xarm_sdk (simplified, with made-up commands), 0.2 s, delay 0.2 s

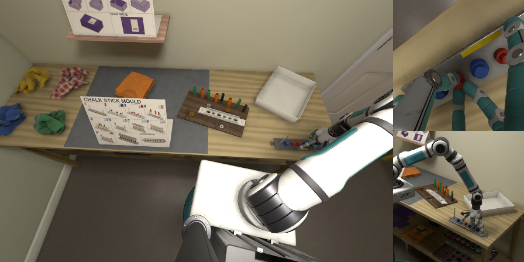R 470 -392 37, 0 0 -100, 98 21 0, 8, tips 0 -10 146, 92 -30 144, 8 11 146, -8 11 146, -89 -29 145. Base. Head 12 64. Camera 2 197 895, 43 9 -90, 21 -98 0
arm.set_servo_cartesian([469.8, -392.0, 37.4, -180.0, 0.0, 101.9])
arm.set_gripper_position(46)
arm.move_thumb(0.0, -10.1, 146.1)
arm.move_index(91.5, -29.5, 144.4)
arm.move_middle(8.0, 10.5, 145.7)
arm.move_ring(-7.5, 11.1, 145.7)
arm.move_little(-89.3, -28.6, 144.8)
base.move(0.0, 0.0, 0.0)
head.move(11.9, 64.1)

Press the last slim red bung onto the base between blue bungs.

arm.set_servo_cartesian([468.3, -390.3, 24.4, -180.0, 0.1, 101.9])
arm.set_gripper_position(0)
arm.move_thumb(0.0, -3.2, 142.2)
arm.move_index(91.2, -29.3, 144.6)
arm.move_middle(3.7, 4.8, 142.2)
arm.move_ring(-4.6, 5.8, 142.5)
arm.move_little(-89.4, -28.6, 144.7)
base.move(0.0, 0.1, 0.0)
head.move(11.9, 64.0)
